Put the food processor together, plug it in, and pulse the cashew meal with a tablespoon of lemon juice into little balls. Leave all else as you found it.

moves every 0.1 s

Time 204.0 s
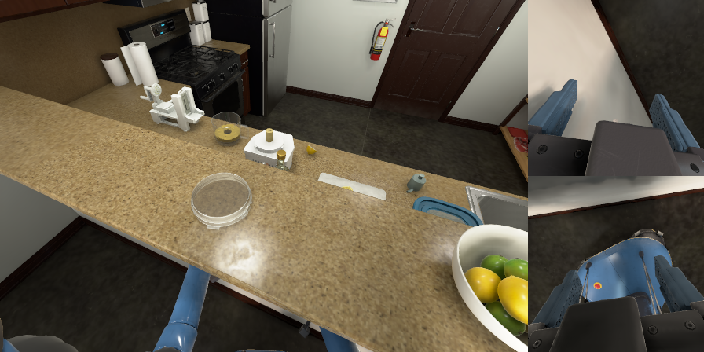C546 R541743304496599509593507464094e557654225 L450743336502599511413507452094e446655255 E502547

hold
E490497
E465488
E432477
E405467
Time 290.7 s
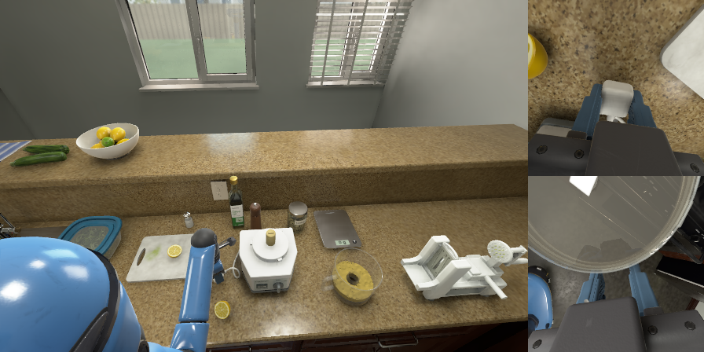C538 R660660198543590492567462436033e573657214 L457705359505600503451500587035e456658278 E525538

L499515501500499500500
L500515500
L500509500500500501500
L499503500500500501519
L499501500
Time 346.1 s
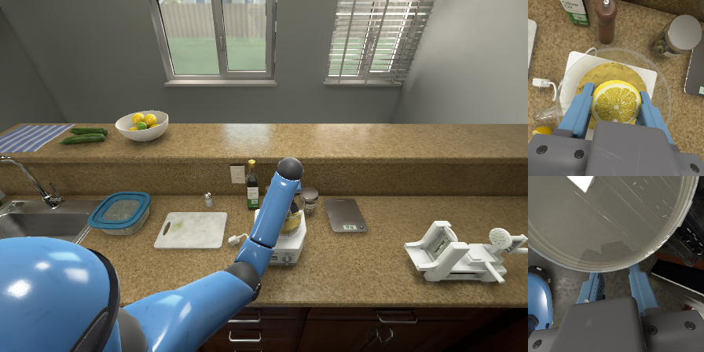C538 R660660198543590492567462436033e573657214 L519646406500589546600500501054e486634318 E525538

L503502498499502500500
hold
L499499500
hold
hold
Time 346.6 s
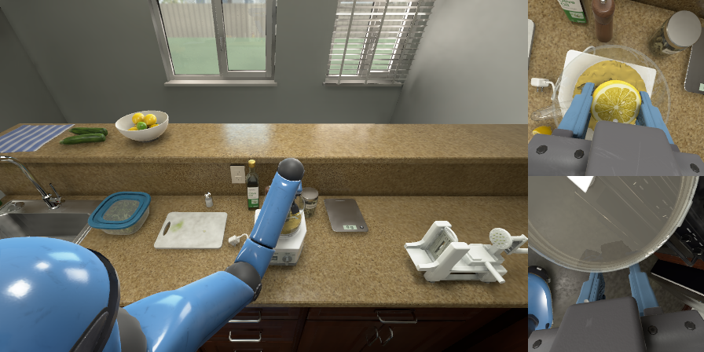C538 R660660198543590492567462436033e573657214 L520647405500589546600500500054e486635318 E525538

hold
L500499499
hold
hold
hold
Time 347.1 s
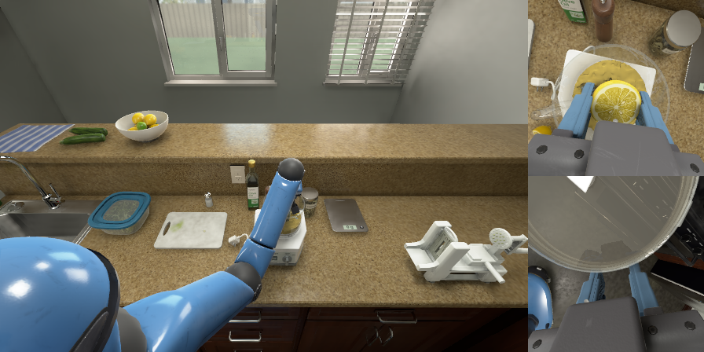C538 R660660198543590492567462436033e573657214 L520646405500589546600500500054e486635318 E525538

hold
hold
hold
hold
hold
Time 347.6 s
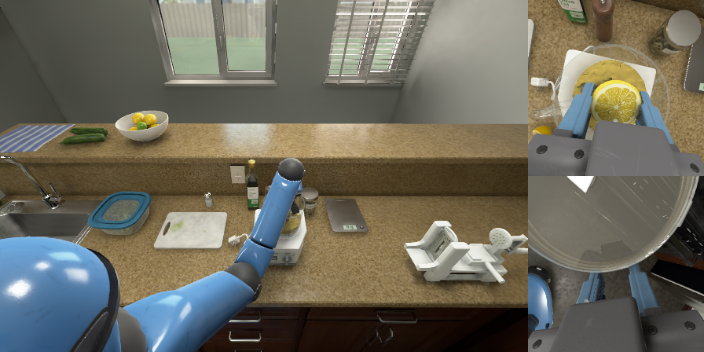C538 R660660198543590492567462436033e573657214 L520646405500589546600500500054e486635318 E525538

L499499500500500500490
L499499500500500500490
L500499500500500500490
L500500500
hold
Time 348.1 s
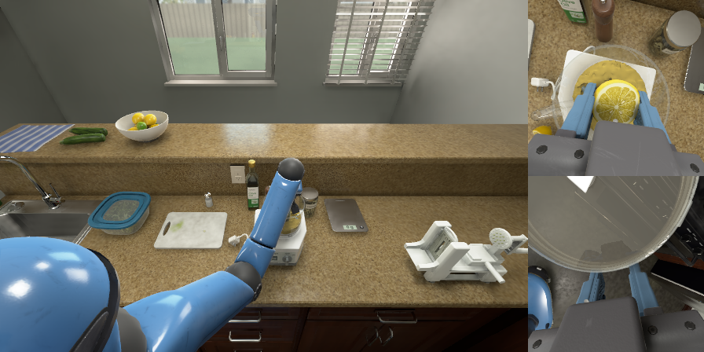C538 R660660198543590492567462436033e573657214 L520646405500589546600500500049e486634318 E525538

L499500500500500500490
L499499500500500500490
L500499499500500500490
L500499499500500500490
L500500500500500500490
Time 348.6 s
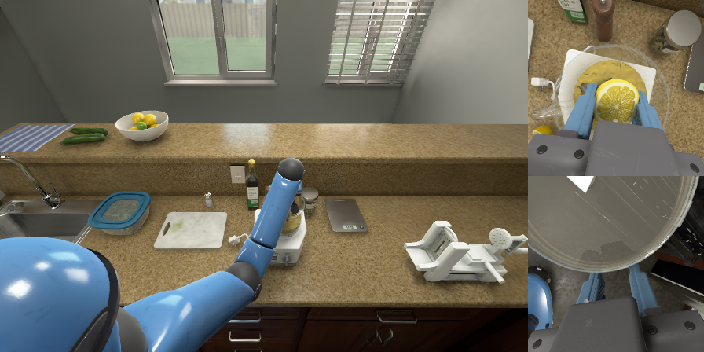C538 R660660198543590492567462436033e573657214 L520646405500589546600500500046e486634318 E525538

hold
hold
hold
hold
hold
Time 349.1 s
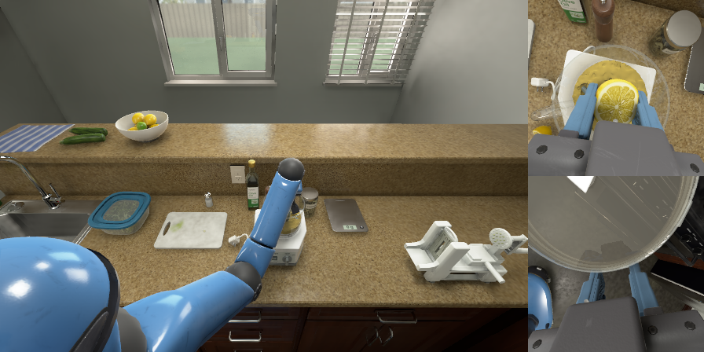C538 R660660198543590492567462436033e573657214 L520646405500589546600500500046e486634318 E525538

hold
hold
hold
hold
hold
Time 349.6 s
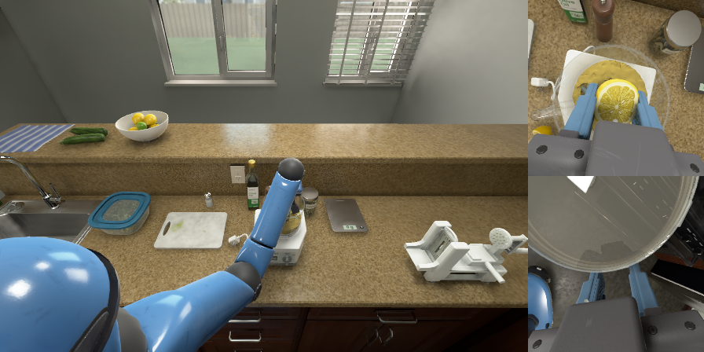C538 R660660198543590492567462436033e573657214 L520646405500589546600500500046e486634318 E525538

hold
hold
hold
hold
hold
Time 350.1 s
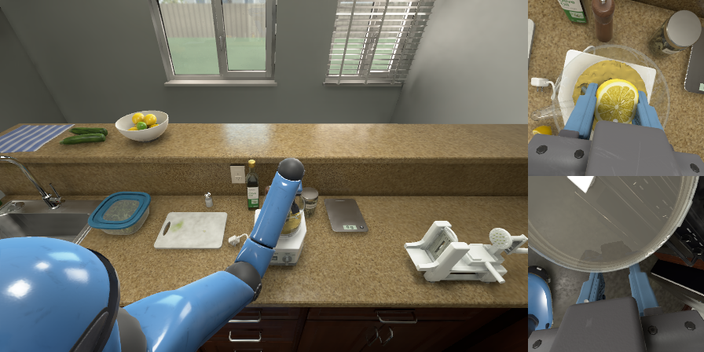C538 R660660198543590492567462436033e573657214 L520646405500589546600500500046e486634318 E525538

hold
hold
hold
hold
hold
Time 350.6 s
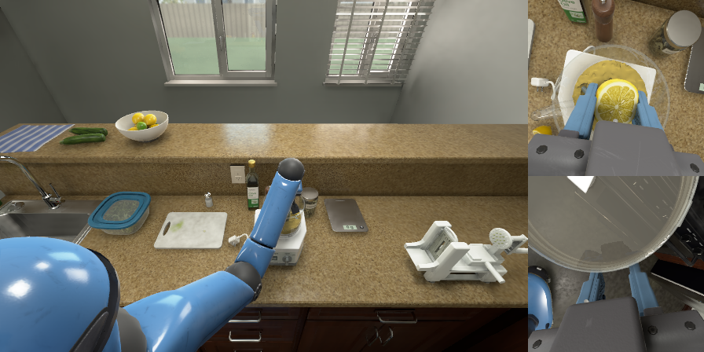C538 R660660198543590492567462436033e573657214 L520646405500589546600500500046e486634318 E525538

hold
hold
hold
hold
hold
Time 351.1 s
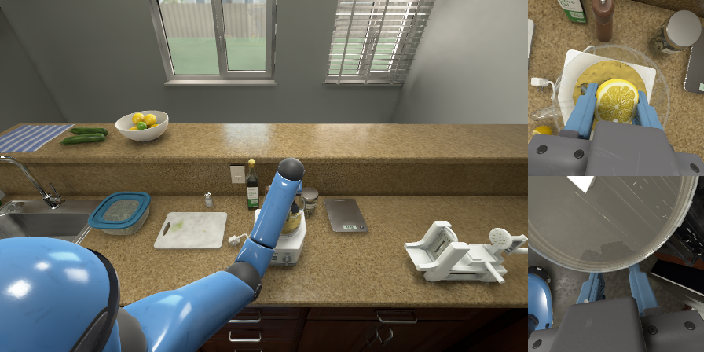C538 R660660198543590492567462436033e573657214 L520646405500589546600500500046e486634318 E525538

hold
hold
hold
hold
hold
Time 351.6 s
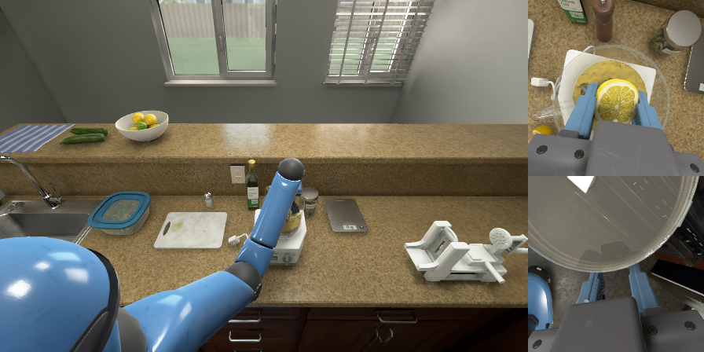C538 R660660198543590492567462436033e573657214 L520646405500589546600500500046e486634318 E525538

hold
hold
hold
hold
hold
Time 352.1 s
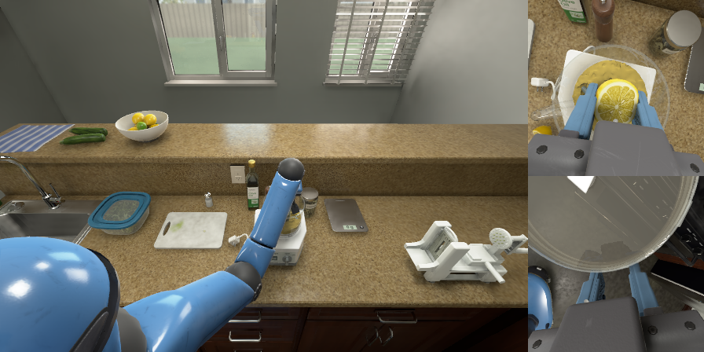C538 R660660198543590492567462436033e573657214 L520646405500589546600500500046e486634318 E525538

hold
hold
hold
hold
hold
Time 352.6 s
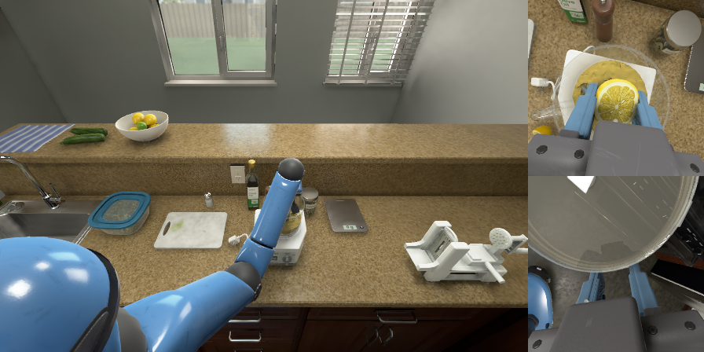C538 R660660198543590492567462436033e573657214 L520646405500589546600500500046e486634318 E525538

hold
hold
hold
hold
hold
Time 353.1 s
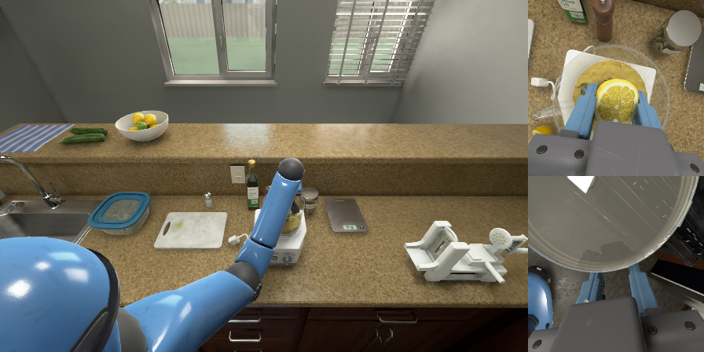C538 R660660198543590492567462436033e573657214 L520646405500589546600500500046e486634318 E525538

hold
L499499499500500500509
hold
hold
hold
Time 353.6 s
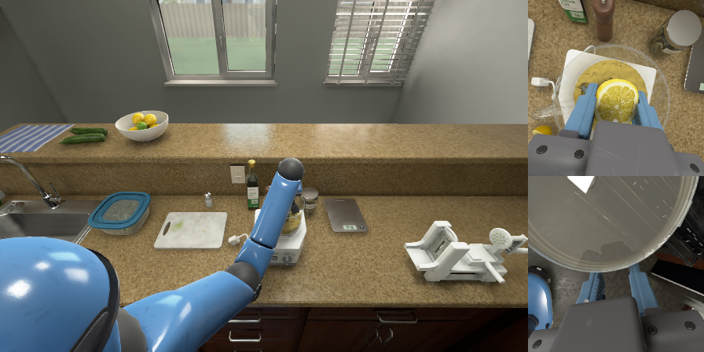C538 R660660198543590492567462436033e573657214 L520646405500589546600500500049e486635318 E525538

hold
L500499500500500500509
hold
L500500500500500500509
hold
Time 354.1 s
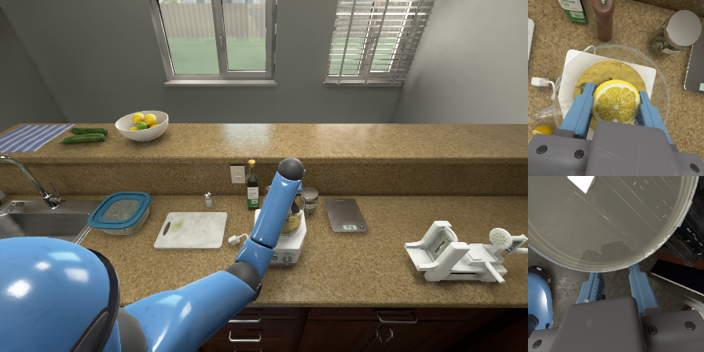C538 R660660198543590492567462436033e573657214 L520646405500589545600500500051e486634318 E525538

hold
hold
hold
hold
L499499500500500500490
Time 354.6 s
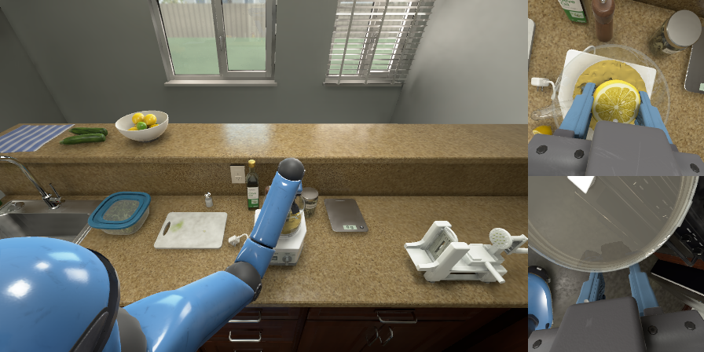C538 R660660198543590492567462436033e573657214 L520646405500589545600500500052e486634318 E525538

hold
hold
hold
L500500500500500499490
L500500499500500499490
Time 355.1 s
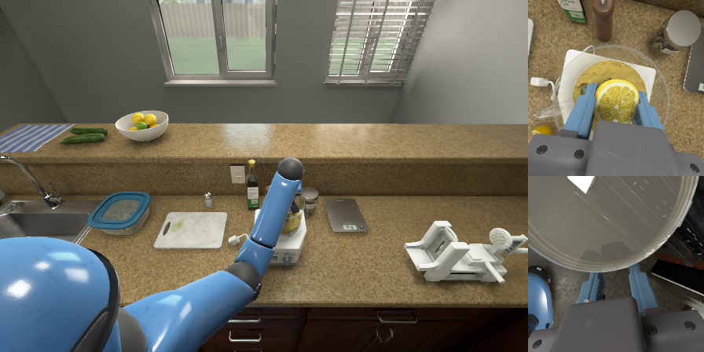C538 R660660198543590492567462436033e573657214 L520646405500589545600499500047e486634318 E525538

L500499499500500500490
L500499500500500500490
L500499500500500500490
hold
hold
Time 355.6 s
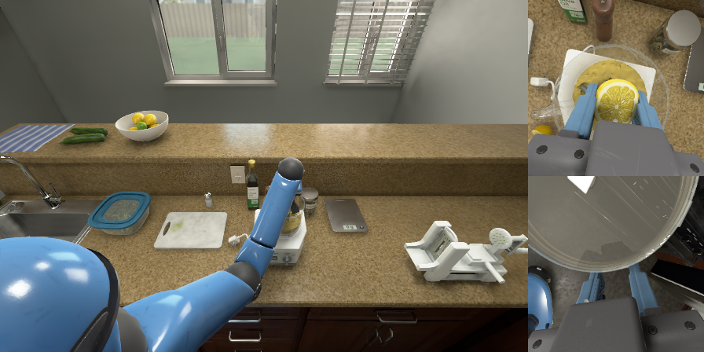C538 R660660198543590492567462436033e573657214 L520646405500589545600500500046e486634318 E525538

hold
hold
hold
hold
hold
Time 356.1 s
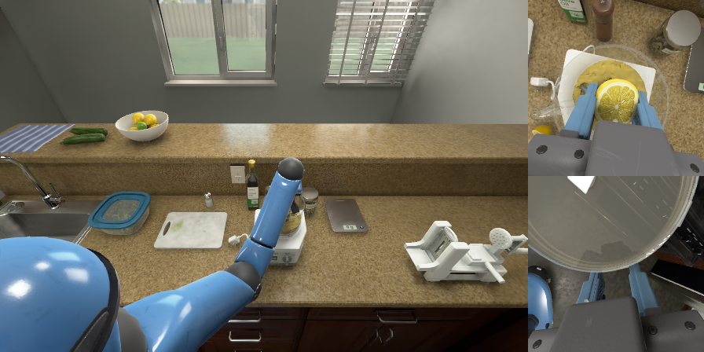C538 R660660198543590492567462436033e573657214 L520646405500589545600500500045e486634318 E525538

hold
hold
hold
hold
hold
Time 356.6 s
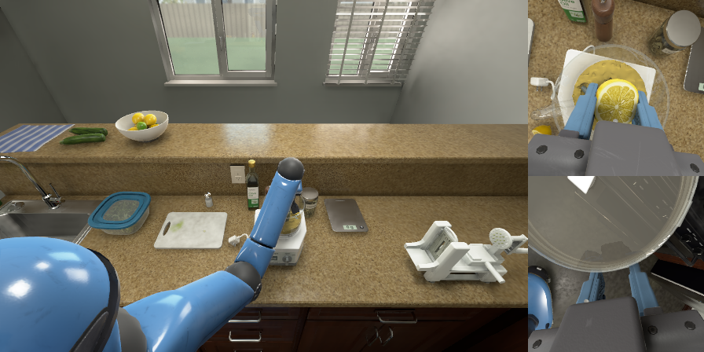C538 R660660198543590492567462436033e573657214 L520646405500589545600500500045e486634318 E525538

hold
hold
hold
hold
hold
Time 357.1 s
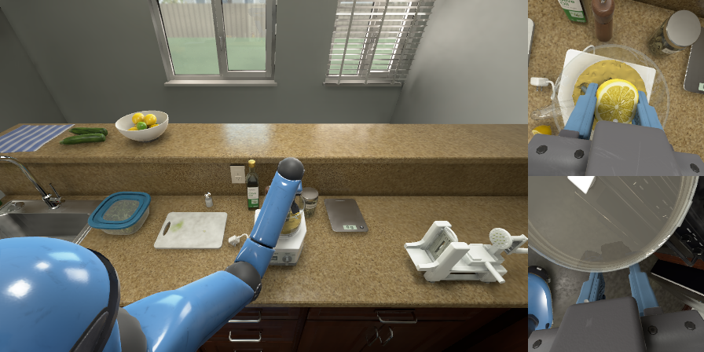C538 R660660198543590492567462436033e573657214 L520646405500589545600500500045e486634318 E525538

hold
hold
hold
hold
hold
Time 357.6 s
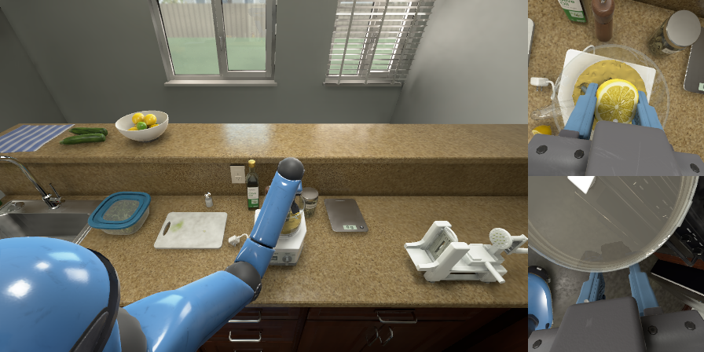C538 R660660198543590492567462436033e573657214 L520646405500589545600500500045e486634318 E525538

hold
hold
hold
hold
hold
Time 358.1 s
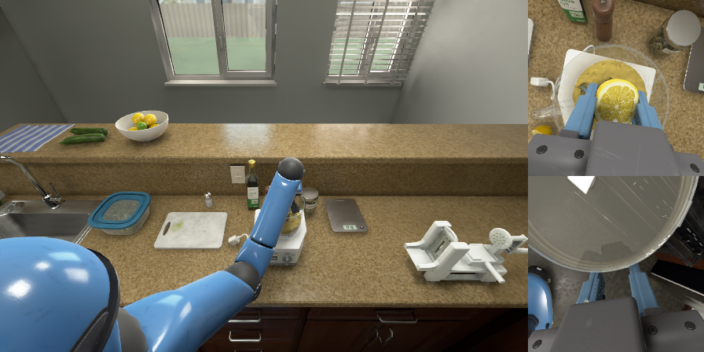C538 R660660198543590492567462436033e573657214 L520646405500589545600500500045e486634318 E525538

hold
hold
hold
hold
hold
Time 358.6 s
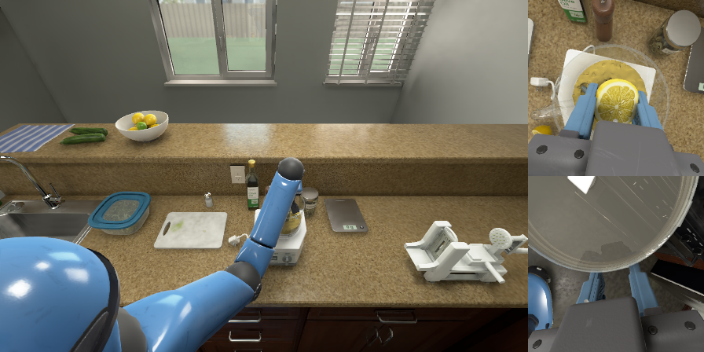C538 R660660198543590492567462436033e573657214 L520646405500589545600500500045e486634318 E525538

hold
hold
hold
hold
hold
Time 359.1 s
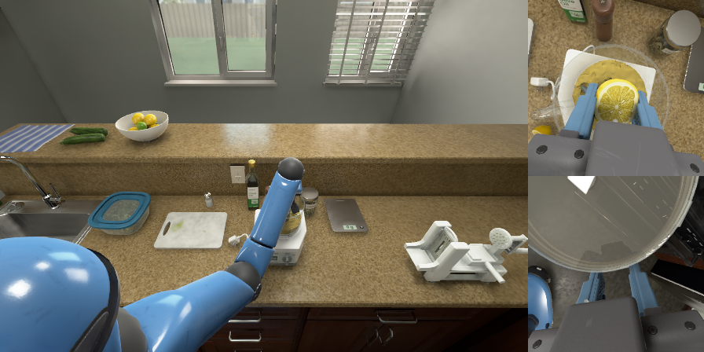C538 R660660198543590492567462436033e573657214 L520646405500589545600500500045e486634318 E525538

hold
L495493502500499500508
L488487504500497501500
L472490510500493501500
L457497517500490501508
